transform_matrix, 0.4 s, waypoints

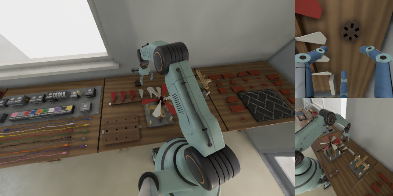R 623 140 87, 0 0 -100, 86 -51 0, 91, tips 0 -54 147, 46 27 147, -46 27 147. Base. Camera 35 200 754, 51 -7 -86, -15 -99 0
matrix: 0.509 0.861 0.001 0.623 0.861 -0.509 -0.001 0.140 -0.001 0.001 -1.000 0.087; gripper: 0.091; thumb: 0.000 -0.054 0.147; index: 0.046 0.027 0.147; middle: -0.046 0.027 0.147
base: 0.000 0.000 0.000

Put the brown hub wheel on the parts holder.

matrix: 0.426 0.905 0.002 0.647 0.905 -0.426 0.002 0.201 0.003 0.001 -1.000 0.058; gripper: 0.092; index: 0.047 0.027 0.147; middle: -0.047 0.027 0.147
